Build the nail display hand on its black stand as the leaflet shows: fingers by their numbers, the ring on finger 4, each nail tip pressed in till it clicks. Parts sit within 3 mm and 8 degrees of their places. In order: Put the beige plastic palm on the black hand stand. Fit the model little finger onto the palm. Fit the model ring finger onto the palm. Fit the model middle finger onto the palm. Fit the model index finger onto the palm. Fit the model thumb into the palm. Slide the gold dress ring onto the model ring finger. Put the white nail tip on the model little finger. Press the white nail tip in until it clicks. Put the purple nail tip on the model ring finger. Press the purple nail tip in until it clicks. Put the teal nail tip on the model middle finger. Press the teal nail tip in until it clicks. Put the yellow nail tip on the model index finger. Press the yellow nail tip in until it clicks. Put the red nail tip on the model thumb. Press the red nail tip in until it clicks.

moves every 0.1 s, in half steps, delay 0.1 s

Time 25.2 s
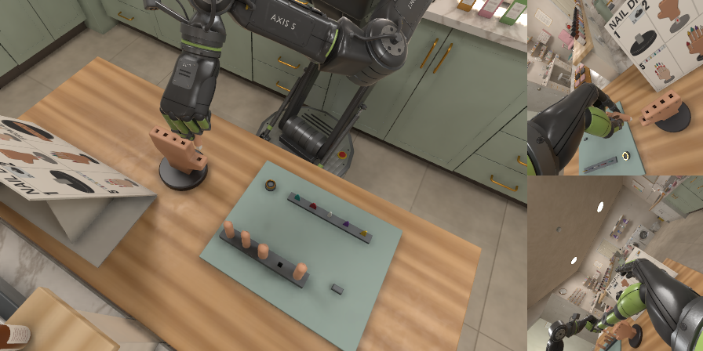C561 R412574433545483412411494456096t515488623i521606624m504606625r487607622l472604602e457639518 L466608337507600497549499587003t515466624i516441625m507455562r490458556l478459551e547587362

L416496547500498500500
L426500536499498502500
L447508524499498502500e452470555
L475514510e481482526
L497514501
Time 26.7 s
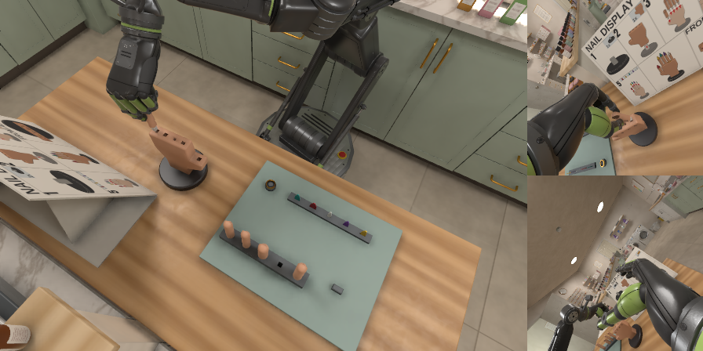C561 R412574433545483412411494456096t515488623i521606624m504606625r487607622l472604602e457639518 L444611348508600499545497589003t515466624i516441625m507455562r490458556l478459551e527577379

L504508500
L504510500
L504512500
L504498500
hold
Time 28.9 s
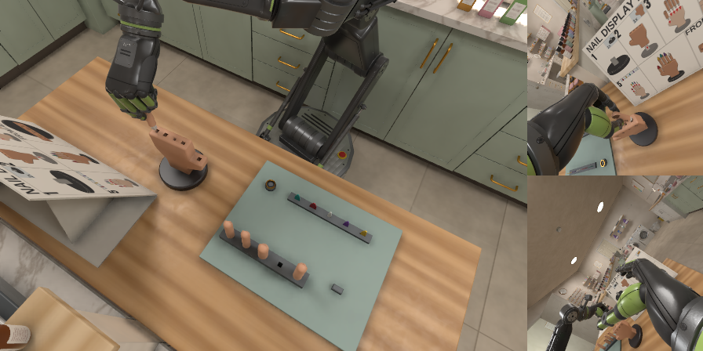C561 R412574434545483412411494456096t515488623i521606624m504606625r487607622l472604602e457639518 L444610348508600499545497589003t516466624i516441625m507455562r490457555l478458551e528575379

hold
hold
hold
L504500502
L505506503497500501500
L505510503e504498495
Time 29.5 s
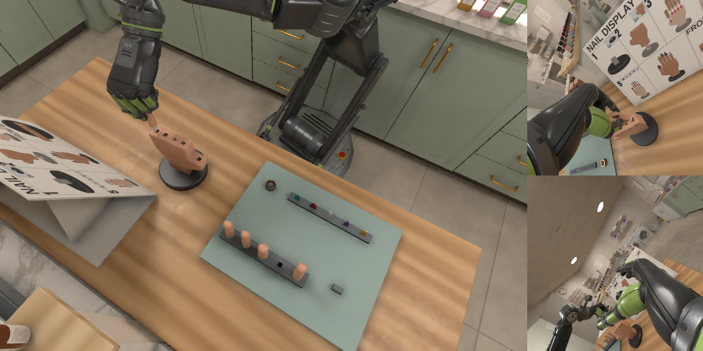C561 R412574434545483412411494456096t515488623i521606624m504606625r487607622l472604602e457639518 L444610348508600499545498589003t516466624i516441625m507455562r490457555l478458551e528576379

L504510500e500498500
L503506499e498500504
L504510502
L504510502
L504510500
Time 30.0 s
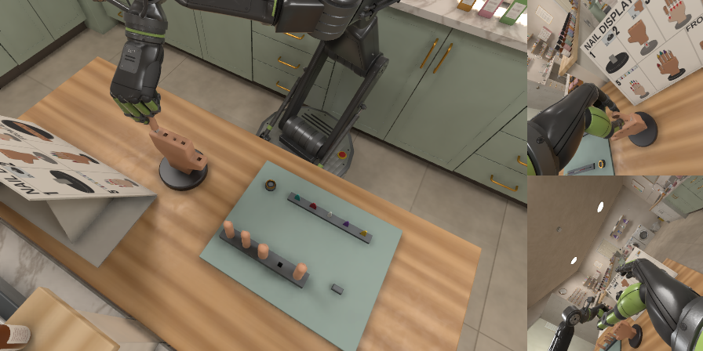C561 R412574434545483412411494456096t515488623i521606624m504606625r487607622l472604602e457639518 L444613348507600498545499589003t516466624i516441625m507455562r490457555l478458551e529576377

L504508500
L504510500
L504508500
hold
hold
hold
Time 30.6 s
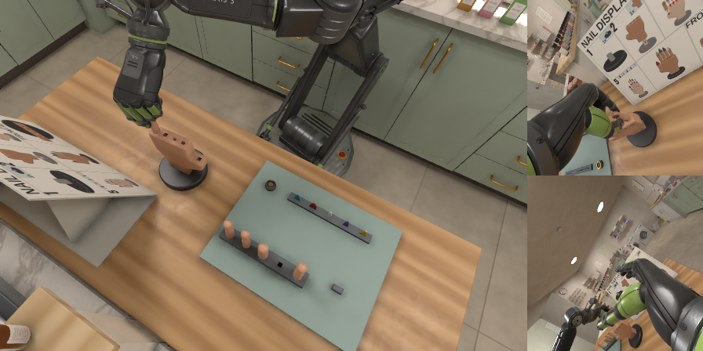C561 R412574434545483412411494456096t515488623i521606624m504606625r487607622l472604602e457639518 L444616348507600498546499589003t516466624i516441625m507455562r490457555l478458551e529578377

Lt501491497i501509497
L504502500t500498500i500502500
Lt500501500i500498500
Lt500503500i500496500
Lt500506500i500493500m500500501r500500501l500500501
Lt500508500i499492500m500501505r500501504l500502504
Lt500505500m500501504r500503505l500501503
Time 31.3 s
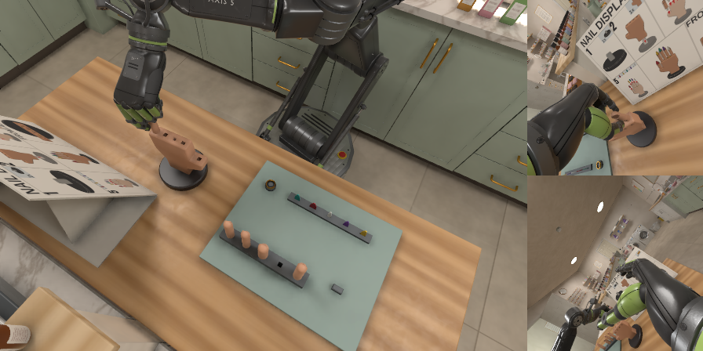C561 R412574433545483412411494456096t515488623i521606624m504606625r487607622l472604602e457639518 L444616348507600498545498589011t515471624i516435625m507455563r490457556l478458551e529578377

Lm500502508r500502506l501501504
Lm500500506r500501503
Lr500500502l501502504
L504494500m500500502r500500502l501501504
L504484500m500500502l501501503
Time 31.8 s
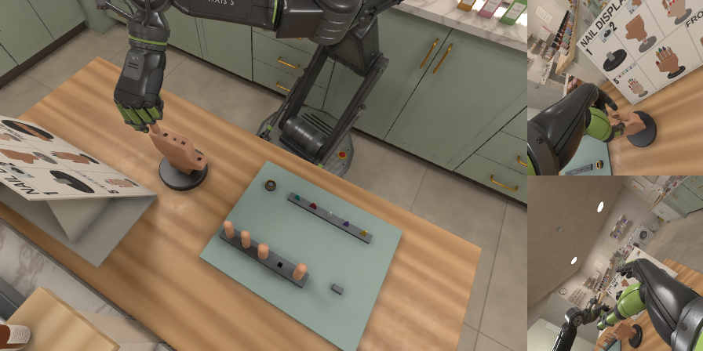C561 R412574434545483412411494456096t515488623i521606624m504606625r487607622l472604602e457639518 L444616348507600498545498589017t515475624i515431625m507456572r490460562l479461557e529578377

L508472497501502503500r500500502l500500502
L518460484504502506500m500500502r500500502
L537460464507502510500r500500502
L558478441510502516500
L576500423512502521500e596522423
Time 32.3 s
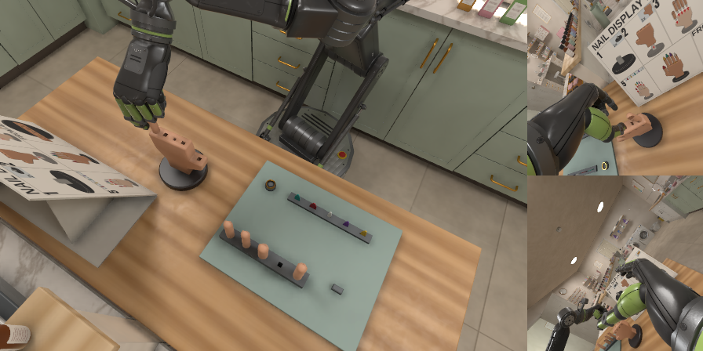C561 R412574434545483412411494456096t515488623i521606624m504606625r487607622l472604602e457639518 L449608343502600501547498588016t515475624i515431625m507457574r490460566l478461560e534576372

L581516417514504526500
L580522418515504529500
L578526419515504529500
L576528418515506529500
L576532418517506530500
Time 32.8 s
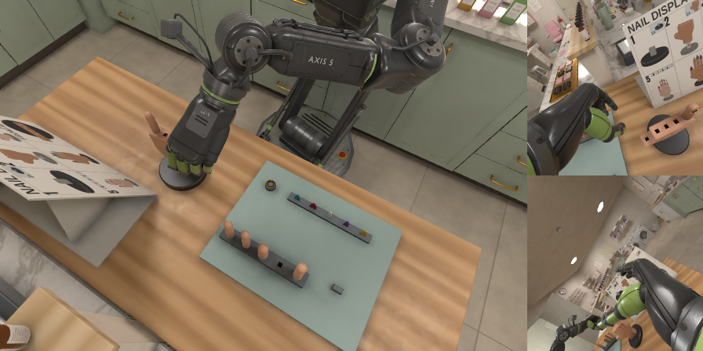C561 R412574433545483412411494456096t515488623i521606624m504606625r487607622l472604602e457639518 L468614321478596514550499587016t515475624i515431625m507457574r490460566l479461560e562586355

L578534419516504527500
L576540423511502523500e563532492
L569542428509502518500e546522497
L560542438508502515500
L547536451507502514500
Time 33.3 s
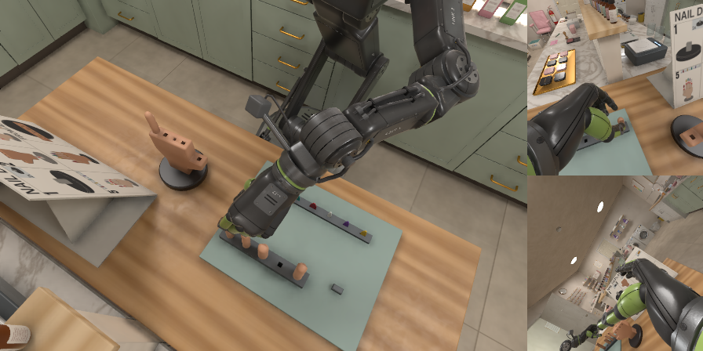C561 R412574433545483412411494456096t515488623i521606624m504606625r487607622l472604602e457639518 L486624301459587527553499585016t515475624i515431625m507457574r490460566l479461560e581595352

L531534472
L513524491
hold
L501500503
hold
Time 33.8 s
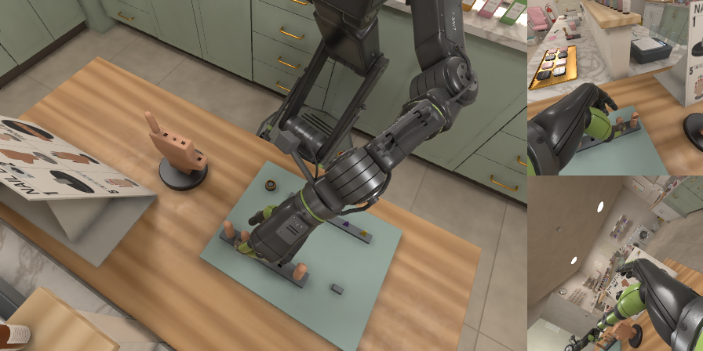C561 R412574433545483412411494456096t515488623i521606624m504606625r487607622l472604602e457639518 L491630295455585529554500584016t515475624i515431625m507457574r490460566l479461560e583599352

hold
L501498503
hold
hold
L498498504
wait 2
L501496503
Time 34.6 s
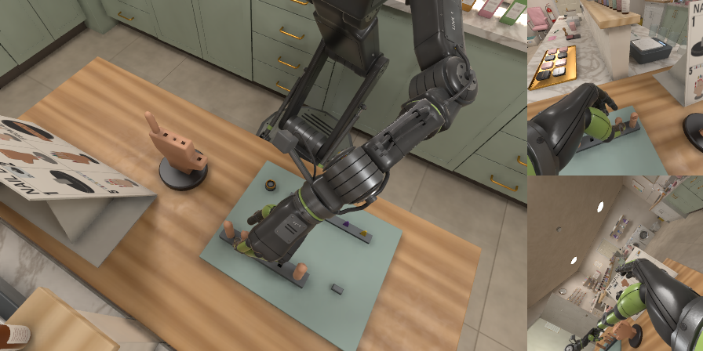C561 R412574433545483412411494456096t515488623i521606624m504606625r487607622l472604602e457639518 L491630296455585529554500584016t515475624i515431625m507457574r490460566l479461560e583599352

hold
L501500503i500501500
L502508501t500497500i501505499m499499499r500500499l500500499
L501516503501500503500t500498501i500503500m499499500r499500500l501500500
L501526503t500496499i500505499r500500499
L501532503t500501500i500499500m500500501r500500501
L502528501t500495499i500505499m500500499r500500499l500500499
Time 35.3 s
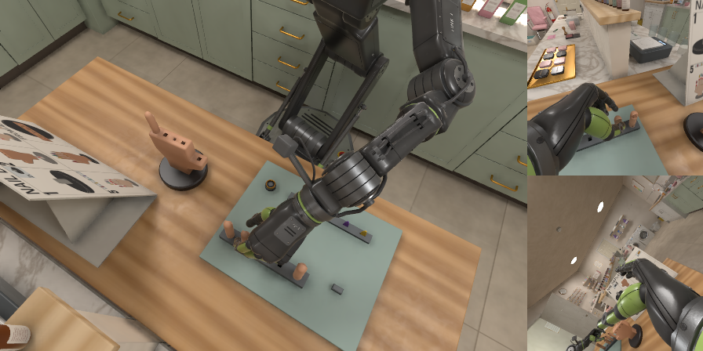C561 R412574433545483412411494456096t515488623i521606624m504606625r487607622l472604602e457639518 L491634296454584529554500584013t516473624i515434625m506456574r490460566l479461559e583601353

L502518501t499501501i499499501m500500501r500500501l499500500
L504510502l500500501
Lm500500501r500500501l500500501
Lt500501500
hold
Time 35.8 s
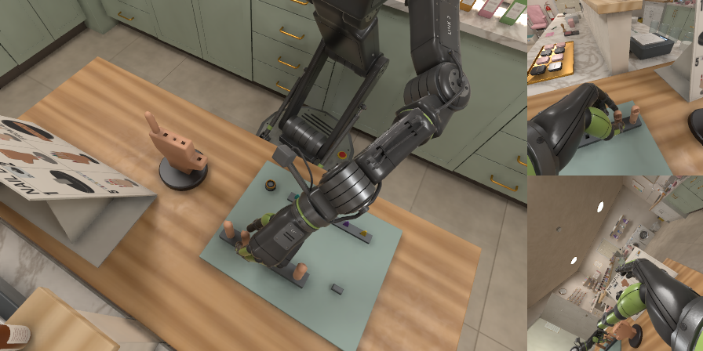C561 R412574433545483412411494456096t515488623i521606624m504606625r487607622l472604602e457639518 L491639296454584529554500584013t515473624i515434626m506457575r490460566l478461560e583604354

hold
hold
L502496501
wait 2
Lt500498500i500502500
Lt500495500i501507500
Lt500495500
Lt500495500i501507500
Lt500499500i500503499
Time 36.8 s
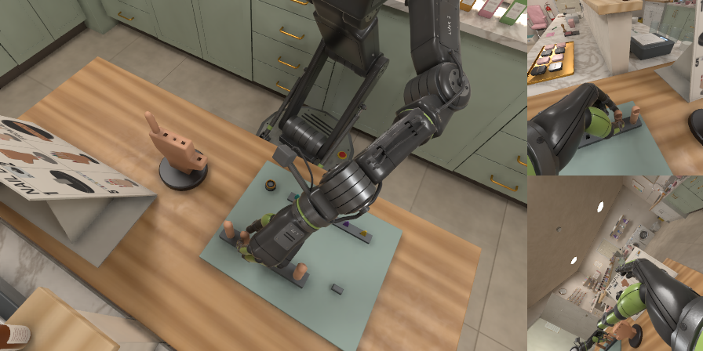C561 R412574433545483412411494456096t515488623i521606624m504606625r487607622l472604602e457639518 L491639296454584529554500584007t515469625i516439626m506457575r490460566l478461560e583603354

Lt501494498i501508497m500500499r500500499l500500499
Lt501488496i502512495m500500497r500500497l501500497
Lt501484495i502514495
Lm500500497r500500497l501499497
Lm500500497r500500497l501499497
Lm500500497r500500497
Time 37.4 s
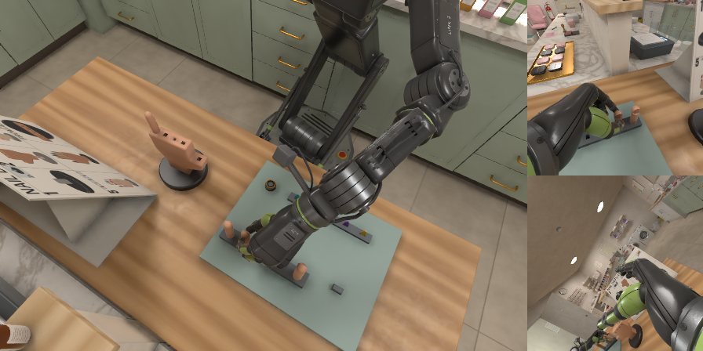C561 R412574433545483412411494456096t515488623i521606624m504606625r487607622l472604602e457639518 L491639296454584529554500584005t515468624i516441625m506456572r490460563l479461557e583603354

Lm500500497r500500497l500500498
Lm500500497r500500497l500500498
hold
L502490501m500500497r500499497l500499498
L502480501
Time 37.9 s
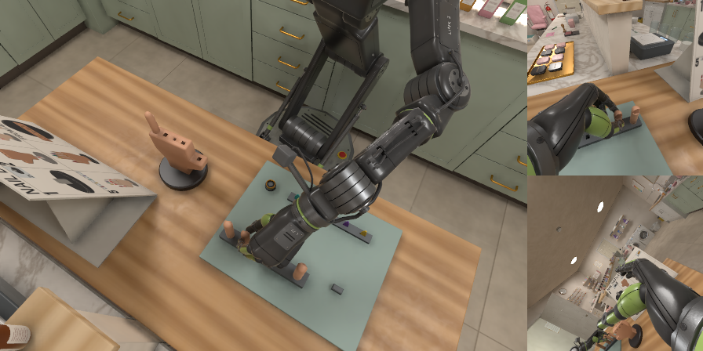C561 R412574433545483412411494456096t515488623i521606624m504606625r487607622l472604602e457639518 L491639296454584529554500584005t515468624i516441625m506456567r490460559l479460553e583603354

L501468507m500500497l500499498
L499456515
L495448533m500499498r499499499l500499499
L490444555500498500500
L482442571
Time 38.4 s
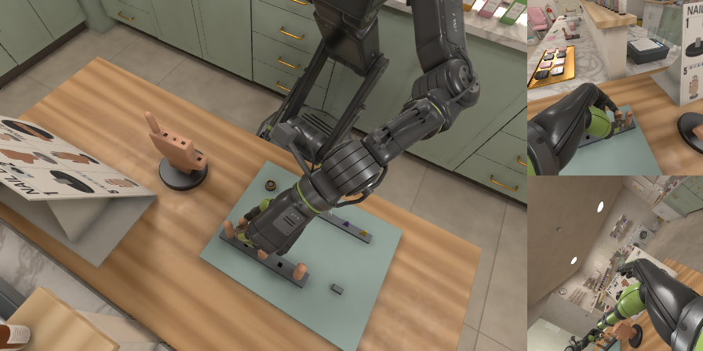C561 R412574433545483412411494456096t515488623i521606624m504606625r487607622l472604602e457639518 L490629300454584529553500585005t515468624i516441625m506455564r490459556l478458551e585601353

L474440578500498500500t502486495m500500499r500498499e513480495
L464442581500498500500
L456446579501496498500
L450448578
L445450576500496500500
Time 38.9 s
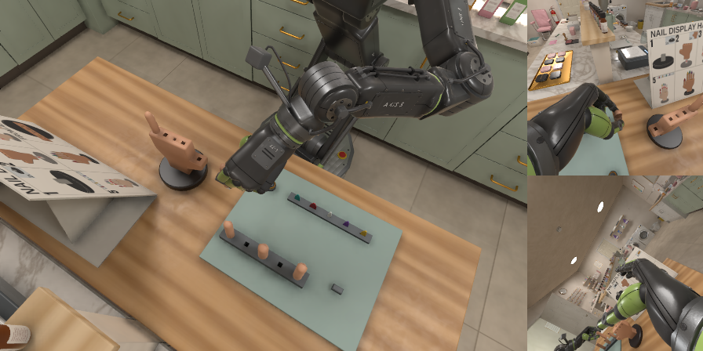C561 R412574433545483412411494456096t515488623i521606624m504606625r487607622l472604602e457639518 L481614321454585527551500586005t515468624i516441625m506455563r490457555l478458551e587597352

L440454571500496500500
L436458571502496501500
L427466565e427480510
L420476558500498500500e420478515
L423488546e424482520
